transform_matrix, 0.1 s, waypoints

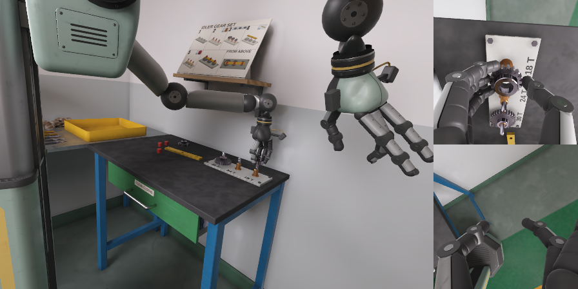R 478 -426 1066, 42 -3 -91, -9 -100 -1, 50, tips 0 -35 145, 23 102 129, 0 33 147, -23 103 129. L 658 23 875, 2 0 -100, -94 -33 -1, 47, tips 0 33 145, 23 -17 146, 0 -31 146, -23 -24 147. Base. Camera 36 -644 1153, 51 82 -25, 86 -49 11
right matrix: 0.901 -0.092 0.423 0.478 -0.086 -0.996 -0.033 -0.426 0.425 -0.006 -0.905 1.066; gripper: 0.050; thumb: 0.000 -0.035 0.145; index: 0.023 0.102 0.129; middle: 0.000 0.033 0.147; ring: -0.023 0.103 0.129
left matrix: 0.328 -0.944 0.016 0.658 -0.945 -0.328 -0.004 0.023 0.009 -0.014 -1.000 0.875; gripper: 0.047; thumb: 0.000 0.033 0.145; index: 0.023 -0.017 0.146; middle: 0.000 -0.031 0.146; ring: -0.023 -0.024 0.147
base: 0.000 0.000 0.000

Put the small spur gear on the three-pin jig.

right matrix: 0.898 -0.084 0.432 0.478 -0.080 -0.996 -0.029 -0.425 0.432 -0.009 -0.902 1.066; thumb: 0.000 -0.034 0.145; index: 0.023 0.103 0.129
left matrix: 0.328 -0.944 0.016 0.658 -0.945 -0.328 -0.004 0.022 0.009 -0.014 -1.000 0.871; gripper: 0.032; thumb: 0.000 0.019 0.142; index: 0.023 -0.011 0.144; middle: 0.000 -0.024 0.145; ring: -0.023 -0.015 0.145
base: 0.000 0.000 0.001
